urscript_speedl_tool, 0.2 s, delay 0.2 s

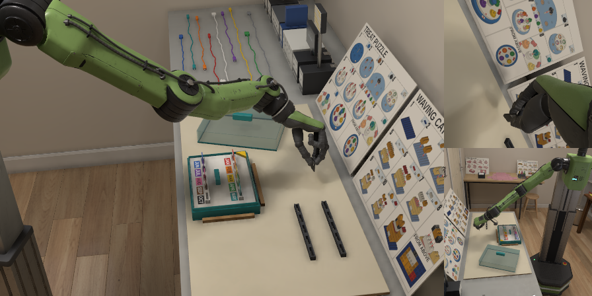R 192 881 1250, 15 86 -49, 96 0 28, 0, tips 15 39 124, 24 52 125, 6 52 125, -10 44 55. Base. Camera 1789, -3 55 83, 100 5 0

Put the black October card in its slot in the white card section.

speedl(in_tool([-0.004, 0.001, 0.003, 0.00, 0.00, 0.00]), a=5)
rq_move(255)
set_thumb([0.000, 0.000, 0.000])
set_index([0.000, 0.000, 0.000])
set_middle([0.000, 0.000, 0.000])
set_ring([0.000, 0.000, 0.000])
set_base([0.000, 0.000, 0.15])
